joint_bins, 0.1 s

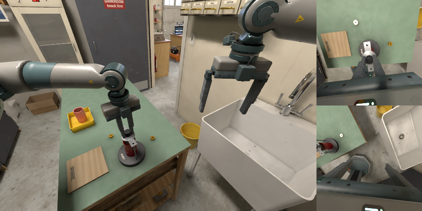R joints 120 42 -92 115 -62 97 -106, 488 -188 1180, 0 0 -100, 0 -100 0, 128. L joints 104 41 -95 123 -80 87 121, 491 165 1026, 0 0 -100, 63 -78 0, 27. Torso joints 701. Base. Camera 143 6 1441, 80 6 -60, 7 -100 0

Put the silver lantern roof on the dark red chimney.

128 128 128 128 128 128 128 255 127 128 127 128 127 128 128 37 128 128 128 128
